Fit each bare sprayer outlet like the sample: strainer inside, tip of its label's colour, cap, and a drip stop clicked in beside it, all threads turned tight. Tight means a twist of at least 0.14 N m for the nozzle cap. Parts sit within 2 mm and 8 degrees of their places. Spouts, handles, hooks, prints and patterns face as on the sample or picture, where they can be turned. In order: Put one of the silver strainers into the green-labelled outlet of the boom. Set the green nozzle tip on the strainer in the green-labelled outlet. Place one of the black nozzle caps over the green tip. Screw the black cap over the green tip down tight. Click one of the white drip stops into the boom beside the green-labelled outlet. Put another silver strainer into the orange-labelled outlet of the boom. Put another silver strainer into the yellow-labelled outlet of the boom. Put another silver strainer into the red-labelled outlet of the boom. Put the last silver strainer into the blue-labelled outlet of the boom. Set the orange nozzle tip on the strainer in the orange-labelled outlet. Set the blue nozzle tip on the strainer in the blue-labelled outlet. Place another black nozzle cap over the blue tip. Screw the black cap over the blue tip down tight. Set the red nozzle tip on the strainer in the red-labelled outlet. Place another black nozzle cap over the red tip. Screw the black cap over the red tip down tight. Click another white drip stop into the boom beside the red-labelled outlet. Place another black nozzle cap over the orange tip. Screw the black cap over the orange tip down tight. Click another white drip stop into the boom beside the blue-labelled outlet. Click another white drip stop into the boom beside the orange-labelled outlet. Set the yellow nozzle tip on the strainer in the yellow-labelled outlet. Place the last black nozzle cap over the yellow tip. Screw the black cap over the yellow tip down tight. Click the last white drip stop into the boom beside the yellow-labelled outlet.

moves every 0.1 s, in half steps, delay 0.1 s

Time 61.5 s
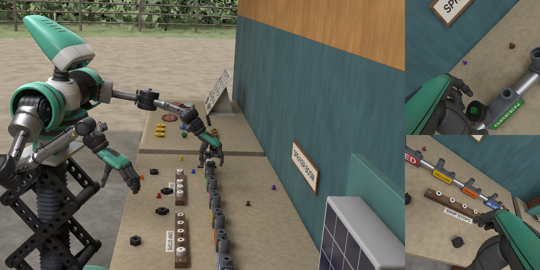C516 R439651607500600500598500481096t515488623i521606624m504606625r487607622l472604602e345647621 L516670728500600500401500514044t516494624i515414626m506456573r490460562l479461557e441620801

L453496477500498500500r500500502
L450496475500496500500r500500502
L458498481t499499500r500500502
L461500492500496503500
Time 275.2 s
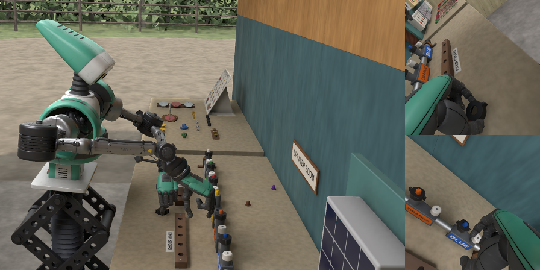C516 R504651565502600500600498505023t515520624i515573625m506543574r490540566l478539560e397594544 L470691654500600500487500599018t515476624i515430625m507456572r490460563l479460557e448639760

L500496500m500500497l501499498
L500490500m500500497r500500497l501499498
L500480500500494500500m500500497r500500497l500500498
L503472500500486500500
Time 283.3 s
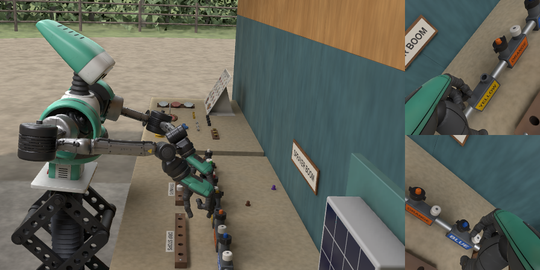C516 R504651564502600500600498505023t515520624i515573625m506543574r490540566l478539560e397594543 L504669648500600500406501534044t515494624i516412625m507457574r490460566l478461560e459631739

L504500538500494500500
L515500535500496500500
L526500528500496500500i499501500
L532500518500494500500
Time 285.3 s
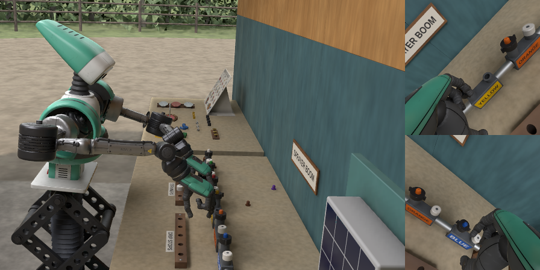C516 R504651564502600500600498505023t515520624i515573625m506543574r490540566l478539560e397594543 L503670647500600500402500518044t515494624i516413626m507457574r490460566l478461560e460632735

L508500539501494501500e498494530
L522500533500494500500
L530500524500496500500i498500500
L535500512500496500500i498498500
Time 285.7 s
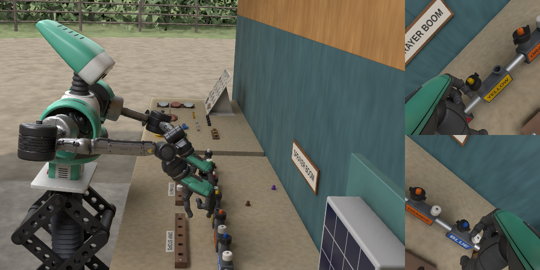C516 R504651565502600500600498505023t515520624i515573625m506543574r490540566l478539560e397595544 L505670655500600500401500515042t515494624i516417626m507457574r490460566l478461560e459632741

L538500502500494500500
L538500488500494500500i499496500
L533500478i500496500
L522500469500496500500i500495500
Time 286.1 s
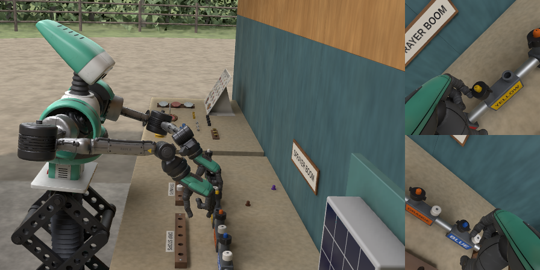C516 R504651565502600500600498505023t515520624i515573625m506543574r490540566l478539560e397594544 L513670654500600500401500511042t515493624i514416626m507457574r490460566l478461560e459631739

L512500462500496500500
L499500459500496500500
L491500462500496497500i501498499
L492498476
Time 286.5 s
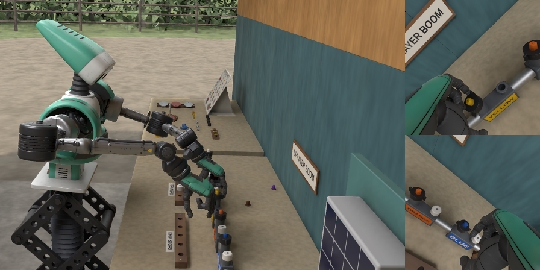C516 R504651565502600500600498505023t515520624i515573625m506543574r490540566l478539560e397594544 L515670647499600500400499508045t515493624i514411626m507457574r490460566l478461560e461630730

L495498490500498500500i502501500
hold
Li502502500
Li501503500
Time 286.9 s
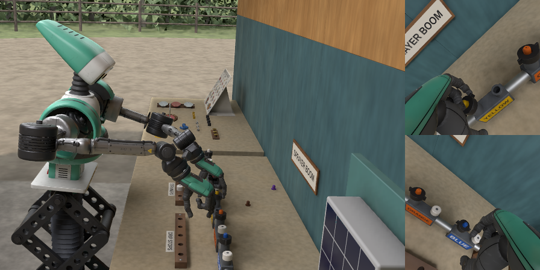C516 R504651565502600500600498505023t515520624i515573625m506543574r490540566l478539560e397594544 L514670645500600500400500507045t515494624i515411625m507457574r490460566l478461560e461630727

L501500501t500497500i500501500
L510500506t500491500
L521502513t500499500i500503500
L522500514t500494500i500510500m500500499r500500499l501500499
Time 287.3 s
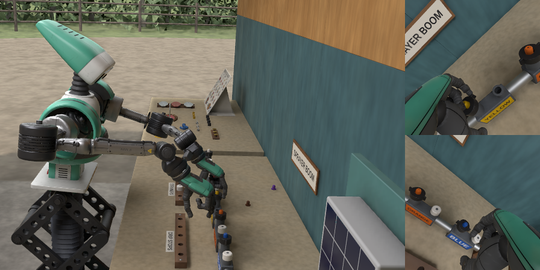C516 R504651564502600500600498505023t515520624i515573625m506543574r490540566l478539560e397594544 L516670645500600500400500507040t515489624i515412625m507457574r490460566l478461560e461630727

L518500513t501488499i501519499m500500497r500500497l501500497e502492510
L512500511t500497500i500504500m499500500r500499500l501500500
L507500507t500498500i500503500r500500501
Lt500499500i500504500m500500501l500500501
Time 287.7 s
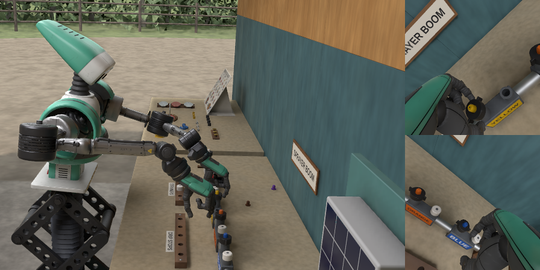C516 R504651565502600500600498505023t515520624i515573625m506543574r490540566l478539560e397595544 L519671648500600500400500507027t515482624i516424625m506457573r490460565l479461559e461629729

L501498501t501488498i501515498m500500498r500500498l500500498
Lt500499500i499500500m501500500r500500501l500500501
Lt499497501i499497501m500500501r500500501l500500501
Lt500498500i500502500m500500501r500500501l500500501
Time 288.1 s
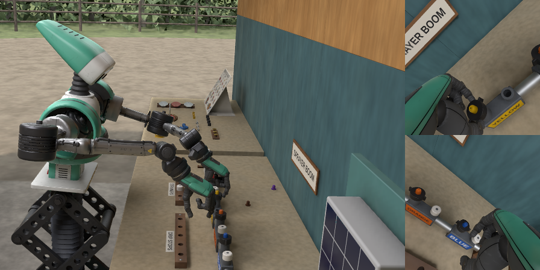C516 R504651564502600500600498505023t515520624i515573625m506543574r490540566l478539560e397595544 L519671648500600500400500507022t516479624i515428625m506457573r490460565l479461559e461629729

Lt500488498i501513498m500500498r500499498l500500498
Lt502479494i503523494m500500497r500500497l501500497
Lt502479494i503521494m500500497r500500497
Lt502478494i503522494m500500497r500500497l501499497
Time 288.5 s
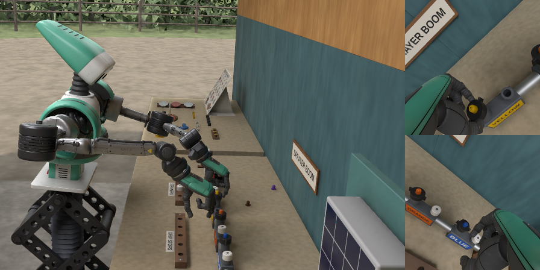C516 R504651565502600500600498505023t515520624i515573625m506543574r490540566l478539560e397595544 L519671648500600500400500507018t515476624i516430625m506457572r490460564l479461558e461629729

Lm500500497r500500497
Lm500500497r500500497l501499498
Lm500500497r500500497l500500498
hold
L500500500500504500500m500500497r500499497l500500498
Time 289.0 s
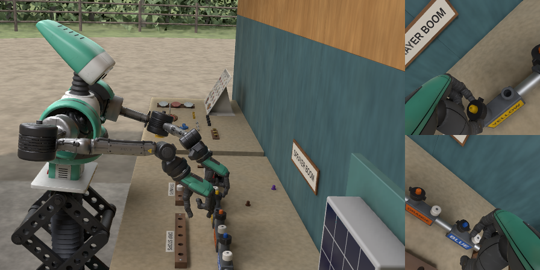C516 R504651565502600500600498505023t515520624i515573625m506543574r490540566l478539560e397595544 L519671648500600500400500507018t515476624i516431625m506457568r490460560l479460555e461629729

L500500500500516500500
L500500500500530500500
L500500500500538500500m500499498r500499498l500499498
L499500501500538500500
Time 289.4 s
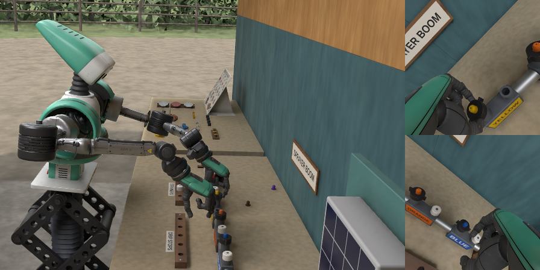C516 R504651564502600500600498505023t515520624i515573625m506543574r490540566l478539560e397595544 L519671648500600500402500518018t516476624i516431625m506457565r490459558l479460553e461629731

L499500499500538500500
L499500499500540500500t500478494m500499499r499498499l500499499
L499500499500540500500
L499500499499538501500
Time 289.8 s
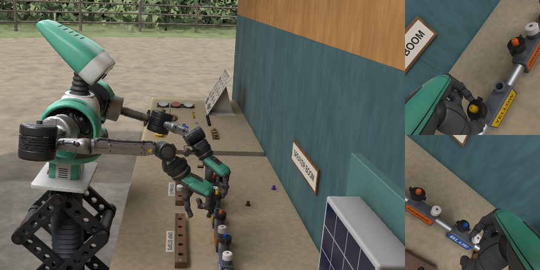C516 R504651565502600500600498505023t515520624i515573625m506543574r490540566l478539560e397595544 L520671648500600501410500544018t517476624i515430625m506455563r490458556l478459551e460630736

L499500499499538501500t498479494e500494516
L499500499500538500500
L497500497500530500500t496479494i504522493
L497500497500520500500
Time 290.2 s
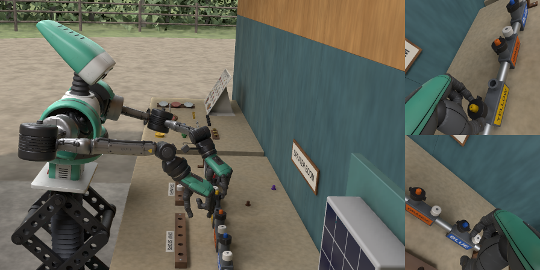C516 R504651565502600500600498505023t515520624i515573625m506543574r490540566l478539560e397595544 L520671648500600500425500567018t519475624i514430625m506455563r490457555l478458550e460629739

L497500497500514500500
L497500500500514500500
L497500500500514500500
L500500500500516500500t495480494
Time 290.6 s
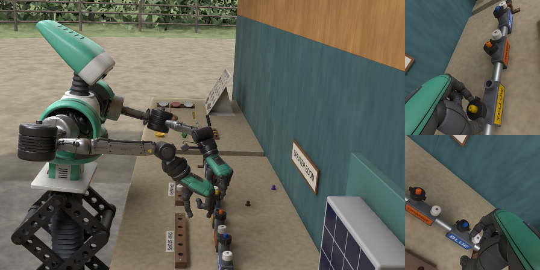C516 R504651564502600500600498505023t515520624i515573625m506543574r490540566l478539560e397595544 L519671648500600500434500575018t518475624i515430625m506455563r490457555l478458550e460629739

L500500500500524500500
L499500501500530500500
L499500501500522500500
L499500501500510500500
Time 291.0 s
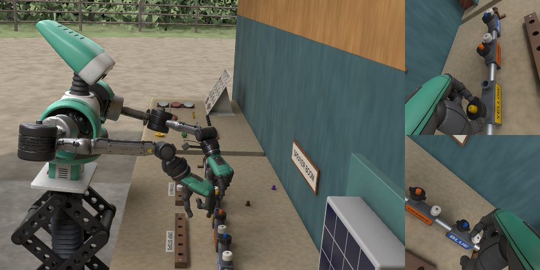C516 R504651564502600500600498505023t515520624i515573625m506543574r490540566l478539560e397595544 L519671648500600500446500584018t518475624i514430625m506455563r490457555l478458550e460629738

Lt493480494i504523493
hold
R497498503 Lt494485496i503518495
R497492513500498500500 L499498501t498495499i501506499
R496488526500496500500 Lt500501500i500499500
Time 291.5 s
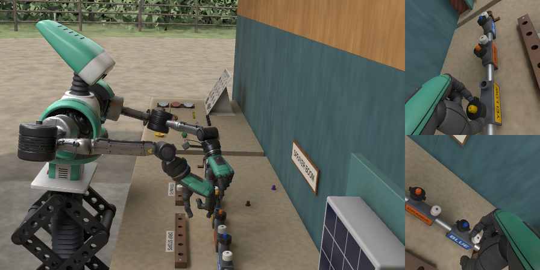C516 R504651565502600500600498505023t515520624i515573625m506543574r490540566l478539560e397595544 L519671648500600500450500586018t518475624i514430625m506455563r490457555l478458550e460629738

R493486550500496500500 Li500499500
R489490573500496500500 L500496500t500502500i500499500
R486494594500494500500 Lt500502500i500499500
R485498604499492501500 L500492500t499506500i500495500m500501502r500501501l500501501
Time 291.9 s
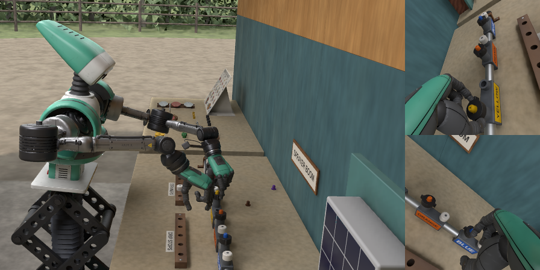C516 R503649574502600500600498508023t515520624i515573625m506543574r490540566l478539560e398595543 L519670648500600500450500587021t518477624i514427625m506455563r490457555l478458550e460629738

R484500609500492500500 L500482500t498506500i501495500m500501505r500501502l501503503
R484502609500494500500 L499468504m500501506r500502506l500501504
R484506609500492500500 L497452519500498500500t498502500i501499500m500500506r500501504l501502504
R484508609501492501500 L492442539500494500500t498501500m500500506r500502507l501501505
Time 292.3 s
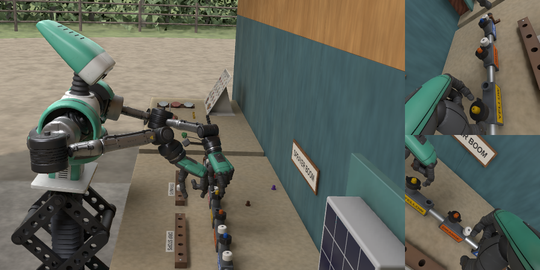C516 R500649597502600499599498513023t515520624i515573625m506543574r490540566l478539560e406603543 L519667648500600500450500587029t517483624i515423625m506456567r490458558l478460553e461628738

R484510609501492501500e576576522 L487448569500488500500m500500505r500501505l501501504e490478563
R484510609500492500500e581574532 L483462592500484500500r500501505l501500503e478482585
R485512610499490499500e583570542 L481474606499482501500m500500502r500500502
R484516609500490500500 L478482609500482503500l500500501
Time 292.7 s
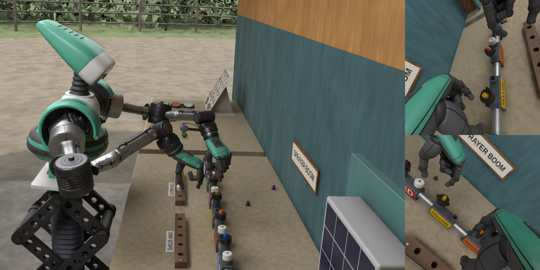C516 R496651619501600500598499519023t515520624i515573625m506543574r490540566l478539560e422619547 L517657661501600500444501583030t515484624i515422625m506456573r490460565l479461558e458624751

R485516607500490500500 L478484609500480503500l500500501
R485518604500492500500 L478486609501478501500
R485520604500492500500 L480488610501476501500
R484524606500492500500 L480492610501476501500
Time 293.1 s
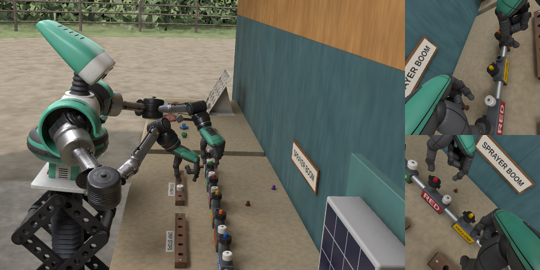C516 R493655642501600500597499525023t515520624i515573625m506543574r490540566l478539560e438633560 L512653684501600500432501573030t515484624i515422625m506456574r490460566l479461559e448623769

R485526607500492500500 L478494609499474501500
R486528606500492500500 L478492609499474501500e429480565
R486532603500492500500 L478492609501474501500
R486536600500492500500 L478492609501474501500
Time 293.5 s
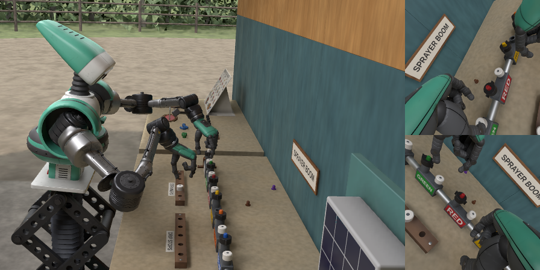C516 R490660665501600500595500531023t515520624i515573625m506543574r490540566l478539560e451641578 L508652707500600499420501560030t515484624i515422625m506456574r490460566l479461559e434621784

R485542599501492499500e526520579 L479496607501472501500
R484544596501492499500 L479496607500472500500
R488544583 L479496607500472500500
R491540570501496501500 L478496609501474501500
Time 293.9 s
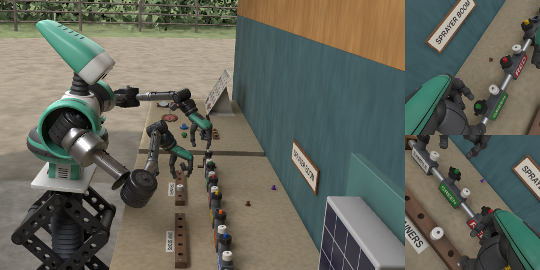C516 R487669686501600499593500536023t515520624i515573625m506543574r490540566l478539560e457646595 L503650729501600500409501542030t515484624i515422625m506456574r490460566l479461559e417616794

R493534550503494500500 L478498609501474501500
R495524533 L479498607500474500500
R497512516 L479500607500476500500
R499504504500498500500 L479498607500476500500
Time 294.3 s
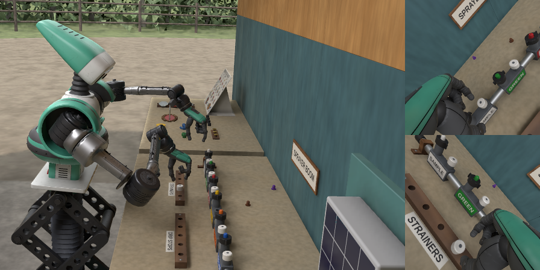C516 R485677697501600500592499539023t515520624i515573625m506543574r490540566l478539560e457649604 L499650752500600500403500524030t515484624i515422625m506456574r490460566l479461559e401610799

L478500609501478501500
R501500499500500500500 L479502607501478501500
L482504596500480500500
L485504580500482500500
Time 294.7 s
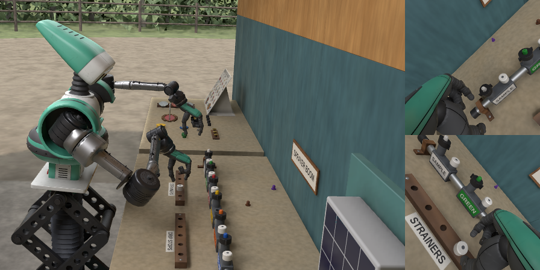C516 R485677698501600500592499540023t515520624i515573625m506543574r490540566l478539560e457649605 L494650775500600500400500508030t515484624i515422625m506456574r490460566l479461559e388604799

L488502562500484500500
L491502540501486501500
L496502520
hold
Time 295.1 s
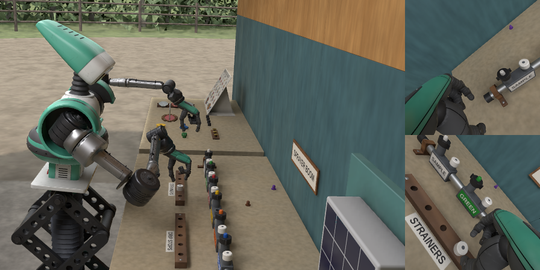C516 R485677698501600500592499540023t515520624i515573625m506543574r490540566l478539560e457649605 L492651789500600500400500496030t515484624i515422625m506456574r490460566l479461559e383601799

L500500500500500500500
hold
R500500500
R500510500
R503520500
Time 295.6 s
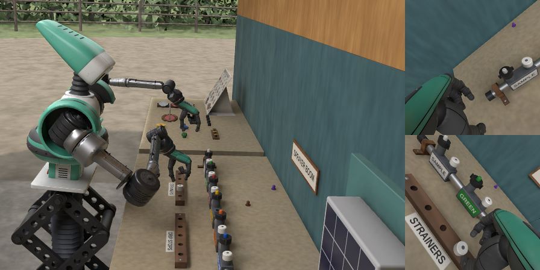C516 R485677698501600500592499540023t515520624i515573625m506543574r490540566l478539560e457649605 L492651790500600500400500494030t515484624i515422625m506456574r490460566l479461559e383601799

R503528500
R503528500
R500524500
R500518500t500502500i500498500
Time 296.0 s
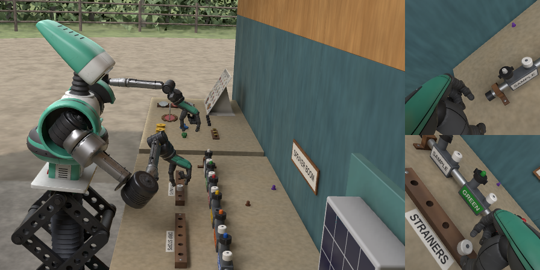C516 R486683698501600500592500540023t515520624i515573625m506543574r490540566l478539560e456651604 L492651790500600500400500495030t515484624i515422625m506456574r490460566l479461559e383601799

R500512500t500504500i500496500
Ri500496500
R500502500t500503500i500496500
Rt500503500i500496500
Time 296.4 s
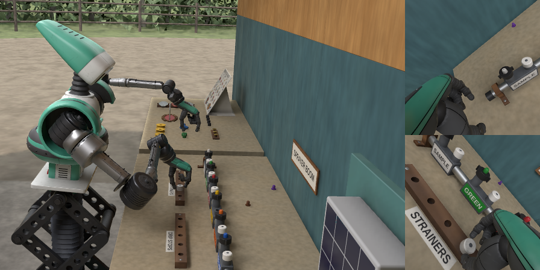C516 R486685698501600500592499540018t515524624i515570625m506543574r490540566l478539560e455652604 L492651789500600500400500495030t515484624i515422625m506456574r490460566l479461559e383601799

R500502500i500496500
Rt500503500i500496500
Rt500503500i500495500
Rt500502500i500497499
Rt500509498i501490497m500500497r500500498l501500498
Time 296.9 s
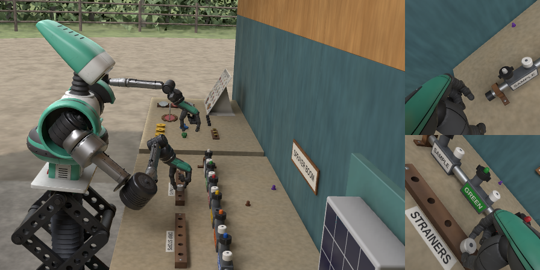C516 R486686698501600500592499540014t515526624i515566626m506543574r490540566l478539560e455652604 L492651789500600500400500495030t515484624i515422625m506456574r490460566l479461559e383601799

Rt501517495i502483494r500500497
R499498499t502519494i503482494m500500497l501500497
R499486499t502520494i503482494m500500497r500500497l501500497e507490498
R500468500t502519495m500500497r500500497 Le501510501
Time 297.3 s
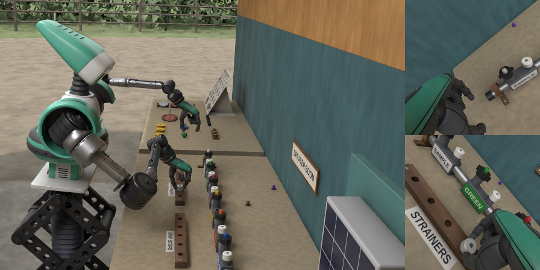C516 R486686698501600500592499540012t515527624i515564625m506543572r490540563l479539558e455652604 L492651789500600500400500495030t515484624i515422625m506456574r490460566l479461559e383601799

R501442499t502518495m500500497l501500498
R502418494500502500500m500500497r500500497l500500498
R505402486500504500500
R510396477499506501500m500500497r500501497l500500498
